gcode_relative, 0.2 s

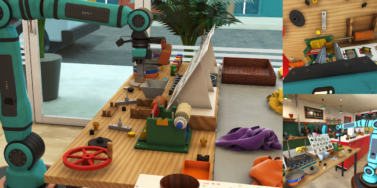R 564 -21 992, 0 -1 -100, -1 100 -1, 27. Base. Camera 783 -1575 1414, -13 95 -30, 99 14 1

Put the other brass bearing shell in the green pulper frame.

G91 G1 X39.3 Y-8.7 Z18.8 A0.0 B0.1 C-1.6 S0.0
